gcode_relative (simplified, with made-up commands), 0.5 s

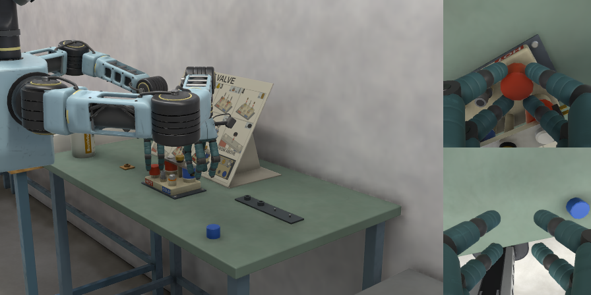R 445 -194 904, 0 0 -100, -11 -99 0, 29, tips 18 -23 131, 19 23 131, -19 22 131, -19 -22 131. L 453 103 840, 0 0 -100, 39 92 0, 15, tips 19 15 131, 19 -16 131, -19 -11 132, -19 14 132. Base. Camera -225 -1439 1354, 49 83 -27, 86 -51 -1

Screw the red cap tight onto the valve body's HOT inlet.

T1 G91 G1 X-0.1 Y-0.3 Z0.0
T2 G91 G1 X0.5 Y-0.8 Z-0.2 A-0.2 B0.0 C-55.7 S0.3
T2 M100 (thumb) 0.2 -12.5 -5.1
T2 M100 (index) 0.0 18.0 -7.9
T2 M100 (middle) 0.0 15.1 -9.3
T2 M100 (ring) 0.0 -19.1 -9.0
